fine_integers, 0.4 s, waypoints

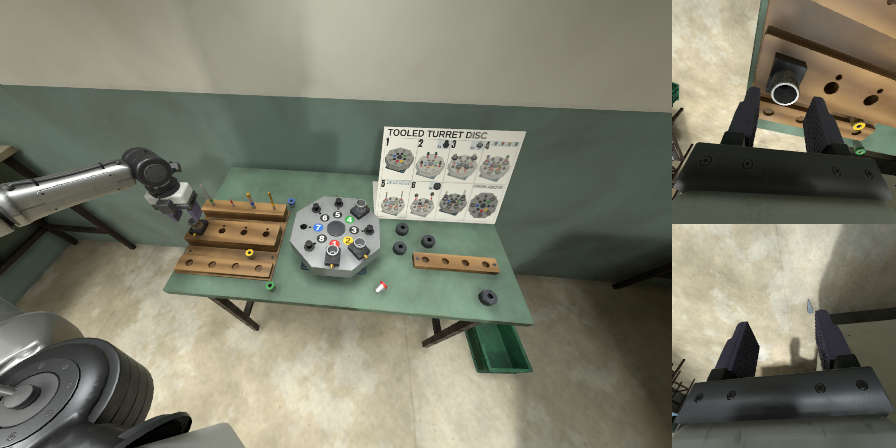R 322 -411 263, 0 0 -100, 62 -79 0, 61. L 254 649 119, 0 0 -100, 68 -74 0, 47. Base. Head 40 54. Camera 216 47 632, 46 38 -80, 64 -77 0
32210,-41089,26332,-29697,-10236,-8,6052,25429,64931,11911,-29257,-11377,35,4747,0,0,0,6956,9342

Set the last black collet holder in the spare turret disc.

32224,-41096,26341,-29698,-10237,-9,6052,25490,64880,7722,-29266,-11345,43,4747,1,1,5,6943,9347
